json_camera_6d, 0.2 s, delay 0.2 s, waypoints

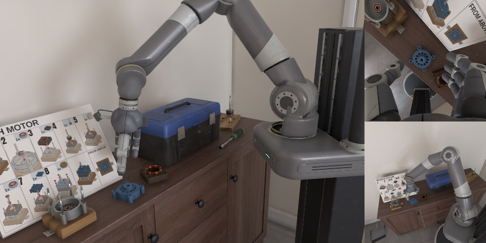R -189 122 1023, -13 94 31, -5 -31 95, 102, tips 0 -66 176, 30 59 178, 0 59 178, -30 59 178. Base. Camera 555, -3 -95 -31
{"arm": {"position": [-0.189, 0.122, 1.023], "rotation": [-0.991, -0.105, -0.084, -0.047, -0.313, 0.948], "gripper": 0.102, "thumb": [0.000, -0.066, 0.176], "index": [0.030, 0.059, 0.178], "middle": [0.000, 0.059, 0.178], "ring": [-0.030, 0.059, 0.178]}, "base": [0.000, 0.000, 0.000]}

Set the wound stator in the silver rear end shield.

{"arm": {"position": [-0.135, 0.116, 1.082], "rotation": [-0.941, 0.043, -0.335, -0.332, -0.299, 0.895], "gripper": 0.098, "thumb": [0.000, -0.063, 0.176], "index": [0.030, 0.060, 0.178], "middle": [0.000, 0.060, 0.178], "ring": [-0.030, 0.060, 0.178]}, "base": [0.000, 0.000, 0.001]}
